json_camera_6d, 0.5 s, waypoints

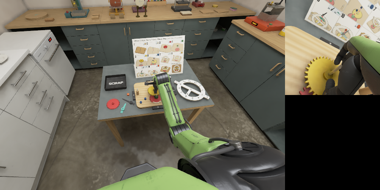R 89 -45 806, 0 61 79, 2 -79 61, 22, tips 17 21 107, 17 72 108, 6 43 74, -10 40 66. Base. Camera 669, 0 -61 -79
{"arm": {"position": [0.089, -0.045, 0.806], "rotation": [-1.000, -0.017, 0.008, 0.019, -0.789, 0.614], "gripper": 0.022, "thumb": [0.017, 0.021, 0.107], "index": [0.017, 0.072, 0.108], "middle": [0.006, 0.043, 0.074], "ring": [-0.010, 0.040, 0.066]}, "base": [0.000, 0.000, 0.000]}

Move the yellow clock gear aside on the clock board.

{"arm": {"position": [0.090, -0.037, 0.817], "rotation": [-1.000, -0.010, 0.005, 0.011, -0.790, 0.613], "gripper": 0.021, "thumb": [0.017, 0.021, 0.107], "index": [0.016, 0.072, 0.108], "middle": [0.006, 0.044, 0.074], "ring": [-0.010, 0.040, 0.066]}, "base": [0.000, 0.000, 0.000]}
